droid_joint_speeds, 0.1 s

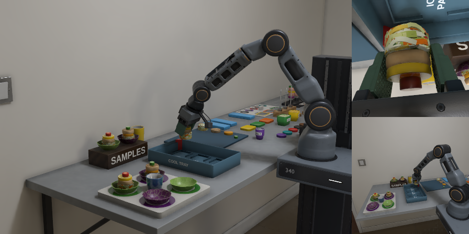R joints 65 27 105 -21 26 39, 259 -487 112, 3 -43 -90, 100 6 1, 50. Torso joints 511. Base. Camera 1761 632 609, -77 -59 -23, -61 79 1

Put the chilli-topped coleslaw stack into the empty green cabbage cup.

[-0.52, -0.04, 0.06, -0.29, 0.16, 0.77, 0.48, 0.000, 0.000, 0.000, 0.00]
